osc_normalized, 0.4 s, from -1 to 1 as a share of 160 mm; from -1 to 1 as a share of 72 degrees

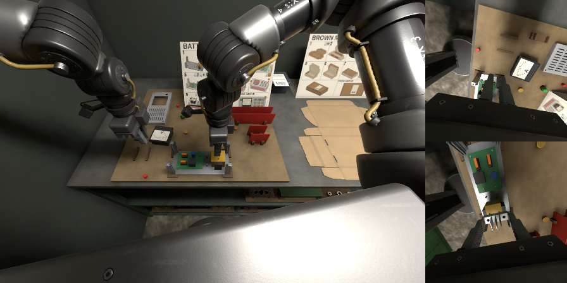R 384 -80 138, 0 -1 -100, 98 -18 0, 55. L 437 151 166, 0 0 -100, 98 -20 0, 13. Base. Head -11 55. Camera 121 -14 544, 56 -11 -82, -19 -98 0

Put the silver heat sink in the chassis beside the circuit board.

[0.007, 0.174, -0.303, 0.003, 0.002, -0.010, 0.18, 0.000, 0.000, 0.000, 0.000, 0.000, 0.000, 0.78, 0.000, 0.000, 0.000, 0.000, 0.000]
